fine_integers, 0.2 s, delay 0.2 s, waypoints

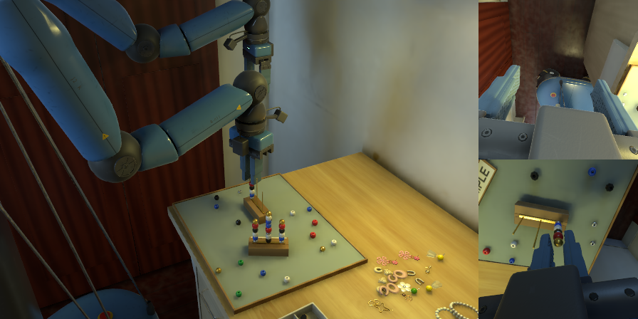R 493 -109 99, 0 0 -100, -43 90 0, 17. L 645 204 196, 0 0 -100, 0 -100 0, 94. Base. Camera 141 -957 695, 30 80 -51, 93 -37 -3
49323,-10933,9931,6875,-30630,15,1696,64536,20384,19642,31416,5,-12,9400,0,0,0

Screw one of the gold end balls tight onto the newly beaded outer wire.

49297,-10959,9942,13339,-28416,7,1696,64546,20383,19634,31416,5,-5,9400,12,7,-1
